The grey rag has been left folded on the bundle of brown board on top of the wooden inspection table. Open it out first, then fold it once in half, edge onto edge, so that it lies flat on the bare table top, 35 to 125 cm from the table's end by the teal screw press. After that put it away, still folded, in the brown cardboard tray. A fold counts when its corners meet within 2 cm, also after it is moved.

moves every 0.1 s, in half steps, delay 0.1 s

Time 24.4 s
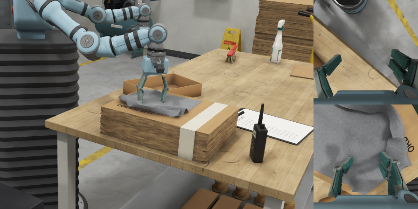C520 R506625606497600498403497478080e450583615 L490628792500600500471500596120e433577775

R476510494
R479512494501500502527
R479514494
R481514495
R486508499
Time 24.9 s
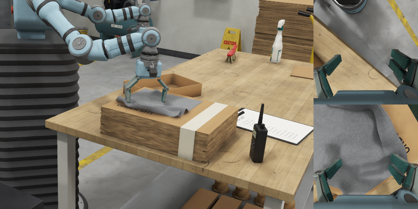C520 R501628605497600499403497478118e444586609 L490628792500600500472500596120e433577775

R492506499500500503497
R497504500500500503500
R499504498500500503508
hold
hold
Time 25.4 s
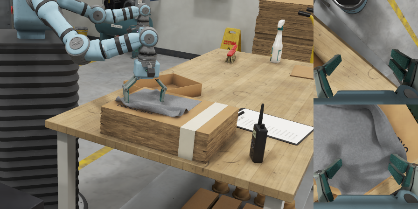C520 R499628605498600499403498478117e442586608 L490628792500600500471500596120e433577775

hold
hold
R499490498503500503500
R499470496506500501500
R500448484506496498500
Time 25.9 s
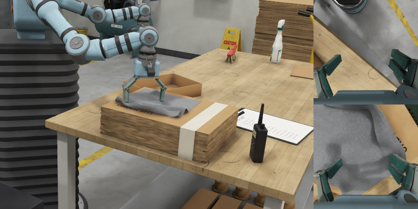C520 R499626605498600501403498477116e442585607 L490628792500600500472500596120e433577775

R500436472506492495500
R503434453502490493500
R506440438498488491500
R510442427497484490500
R510444424495484491503
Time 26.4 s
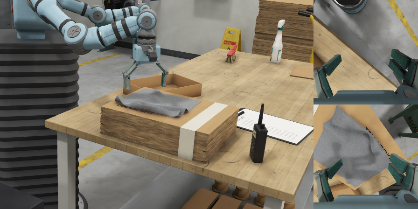C520 R500610593504600503405505469116e443575601 L490628792500600500471500596120e433577775

R511448429495486494500
R510452437493488495500
R508462450491492495500
R506472464489494496500
R503484479
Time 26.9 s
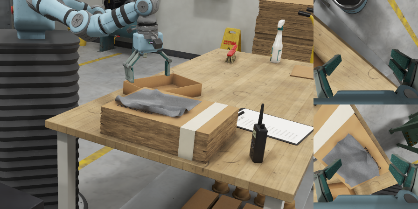C520 R502598576509600500410508458119e447564601 L490628792500600500471500596120e433577775

hold
hold
hold
R506512513498490504480
R510526528498478507460
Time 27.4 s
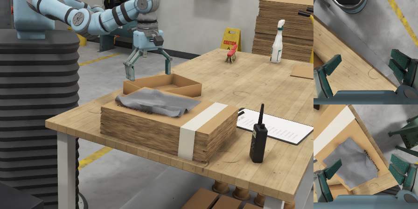C520 R503597575509600498411507456119e448562602 L490628792500600500472500596120e433577775

R514532535498472507460
R515534537498470507460
R515534537498468507465
R515534537498468507462
R515534537499472506500
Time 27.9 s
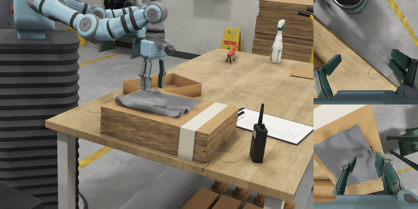C520 R506605583503600498424501435052e452567608 L490628792500600500471500596120e433577775

R514538535499474506473
R513542531498476504500
R510548525498480504500
R504550515500488503500
R502548506500494503500
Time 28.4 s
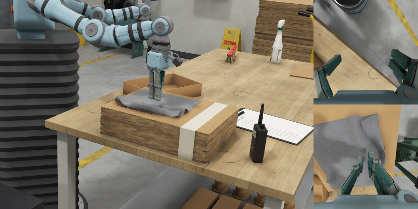C520 R510618593498600496442496419012e456572614 L490628792500600500472500596120e433577775

R500536500
R499524498499500498518
R495508494499500498500
R491504486500500500533
R490506482
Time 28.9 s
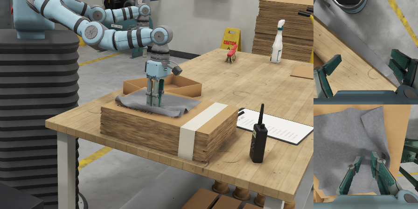C520 R509624592497600496444495418037e455575615 L490627792500600500472500596120e433577775

R490506482502500499518
R487508482
R487508482500500500527
R486508480
R487510482501500502526
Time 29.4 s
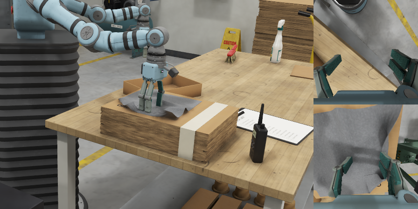C520 R507625588499600497444497417074e452575611 L490628792500600500471500596120e433577775

R487510482
R487512482500500500526
R486512480
R489514483
R494508489
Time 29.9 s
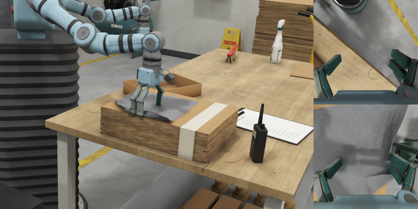C520 R503628583498600498444497417118e449576608 L490628792500600500472500596120e433577775

R496504495498502501497
hold
R497506497497500503490
hold
R496510495497500503505
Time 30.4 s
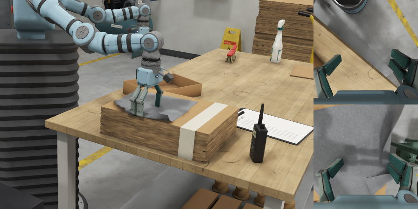C520 R503628583499600499444498417112e449575607 L490628792500600500471500596120e433577775

R499512496
hold
hold
R499504498497500503497
hold
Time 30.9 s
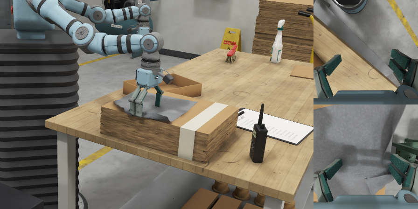C520 R503628582499600498444498417118e448576607 L490628792500600500472500596120e433577775

hold
R499506498
hold
R499494498
R500478500
